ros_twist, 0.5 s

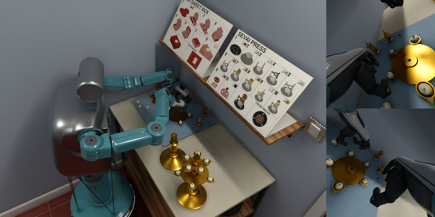R 577 92 130, -1 -1 -100, 99 11 -1, 30, tips 16 16 107, 16 79 107, 6 43 74. L 658 251 60, 0 0 -100, -78 62 0, 30, tips 15 -16 107, 16 -78 107, 6 -43 74. Base. Camera 232 -1031 1347, 16 69 -71, 97 -23 -1

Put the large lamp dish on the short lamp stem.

right_twist: {linear: {x: 0.045, y: 0.019, z: -0.123}, angular: {x: 0.00, y: -0.02, z: -0.25}}
right_gripper: {position: 0.030}
right_thumb: {thumb_x: 0.000, thumb_y: 0.000, thumb_z: 0.000}
right_index: {index_x: 0.000, index_y: 0.000, index_z: 0.000}
right_middle: {middle_x: 0.000, middle_y: 0.000, middle_z: 0.000}
left_twist: {linear: {x: 0.000, y: 0.000, z: 0.000}, angular: {x: 0.00, y: 0.00, z: 0.00}}
left_gripper: {position: 0.030}
left_thumb: {thumb_x: 0.000, thumb_y: 0.000, thumb_z: 0.000}
left_index: {index_x: 0.000, index_y: 0.000, index_z: 0.000}
left_middle: {middle_x: 0.000, middle_y: 0.000, middle_z: 0.000}
cmd_vel: {linear: {x: 0.000, y: 0.000}, angular: {z: 0.000}}
